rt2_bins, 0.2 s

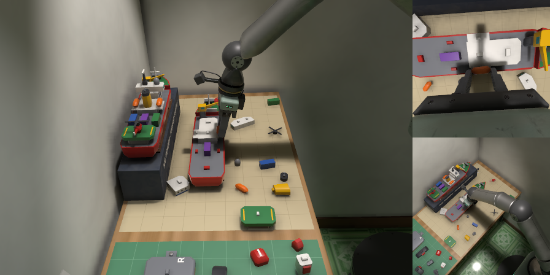R 675 -48 86, 20 -4 -98, 1 -100 4, 41. Camera 660 850 649, 6 -83 -55, -100 -3 -6

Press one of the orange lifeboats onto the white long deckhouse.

0 128 128 129 128 128 128 179
